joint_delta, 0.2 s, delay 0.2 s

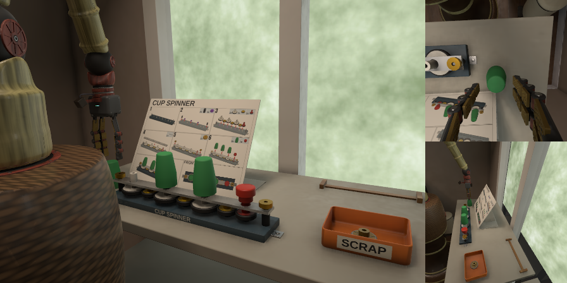R joints -17 9 40 103 0 28 30, 474 135 113, 0 0 -100, 22 98 0, 68. Torso joints 253. Camera -302 -488 338, 92 33 -21, 33 -94 -4

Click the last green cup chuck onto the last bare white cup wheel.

R501509505495502490497500
